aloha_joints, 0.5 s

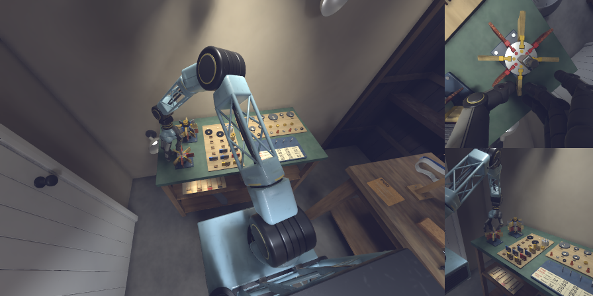R joints -6 53 28 90 -23 52 -88, 689 311 97, -16 1 -99, -63 77 11, 17, tips 0 -19 175, 30 79 178, 0 21 178, -30 19 178. Torso joints 559. Camera 13 184 904, 60 -16 -79, -26 -96 0
[-0.098, 0.929, 0.497, 1.567, -0.400, 0.900, -1.542, 0.11, 0.000, -0.019, 0.175, 0.030, 0.079, 0.178, 0.000, 0.021, 0.178, -0.030, 0.019, 0.178, 0.559]

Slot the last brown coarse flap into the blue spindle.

[-0.068, 0.849, 0.516, 1.593, -0.359, 0.945, -1.520, 0.11, 0.000, -0.019, 0.175, 0.030, 0.079, 0.178, 0.000, 0.021, 0.178, -0.030, 0.019, 0.178, 0.559]
